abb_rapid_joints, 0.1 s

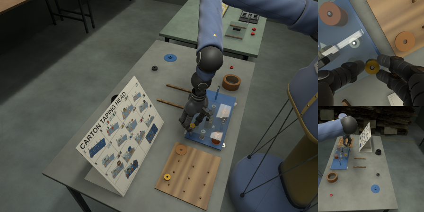R joints 105 12 -105 108 -74 10 149, 652 100 100, 0 0 -100, 80 60 0, 20, tips 0 -22 177, 15 19 178, -15 21 178. Torso joints 646. Base. Camera 760 756 903, 5 -69 -73, -100 -8 0
MoveAbsJ [105.2,11.6,-105.3,107.6,-74.2,10.2,148.9], vmax, fine, tool0;
g_MoveTo 20.0;
Set_thumb [0.0,-22.4,176.9];
Set_index [15.2,19.5,177.5];
Set_middle [-15.2,20.6,177.7];
Set_torso [646.3];
Set_base [0.0,0.0,0.0];

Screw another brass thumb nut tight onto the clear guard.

MoveAbsJ [106.1,11.5,-106.4,107.8,-72.9,10.7,129.1], vmax, fine, tool0;
g_MoveTo 26.2;
Set_thumb [0.0,-24.7,176.9];
Set_index [15.2,23.5,177.5];
Set_middle [-15.2,23.7,177.7];
